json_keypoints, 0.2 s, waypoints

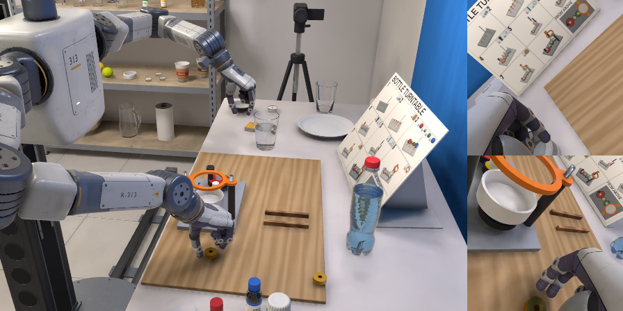R 466 -207 37, 0 0 -100, 67 74 0, 39, tips 15 20 125, 24 74 126, 6 74 125, -10 40 66, -21 39 60. L 470 308 152, 0 0 -100, -99 14 0, 14, tips 15 -26 124, 15 -68 126, 6 -43 74, -9 -40 66, -21 -39 59. Camera 632 -1004 689, -13 88 -46, 99 14 0
{"right": {"points": [466.7, -206.9, 157.2, 446.6, -228.8, 37.3, 486.1, -184.9, 37.1], "thumb": [15.2, 19.6, 124.8], "index": [23.7, 73.7, 125.7], "middle": [6.1, 73.7, 125.1], "ring": [-10.2, 39.8, 66.2], "little": [-21.2, 39.0, 59.6]}, "left": {"points": [469.3, 308.4, 272.5, 452.8, 310.6, 152.4, 486.6, 305.8, 152.5], "thumb": [15.0, -26.3, 123.9], "index": [14.9, -67.8, 125.5], "middle": [6.4, -43.2, 73.9], "ring": [-9.5, -40.3, 66.0], "little": [-21.4, -38.7, 59.3]}}

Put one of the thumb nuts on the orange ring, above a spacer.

{"right": {"points": [466.9, -206.6, 151.7, 446.6, -228.6, 31.8, 486.4, -184.5, 31.7], "thumb": [15.2, 20.1, 124.3], "index": [23.6, 73.3, 125.2], "middle": [6.1, 72.9, 125.1], "ring": [-10.2, 39.7, 66.2], "little": [-20.9, 39.1, 58.7]}, "left": {"points": [469.2, 308.4, 272.6, 452.5, 310.7, 152.6, 486.6, 305.8, 152.7], "thumb": [15.1, -27.0, 123.9], "index": [14.7, -67.5, 125.5], "middle": [6.3, -43.4, 73.3], "ring": [-9.5, -40.1, 65.7], "little": [-21.3, -38.7, 59.4]}}
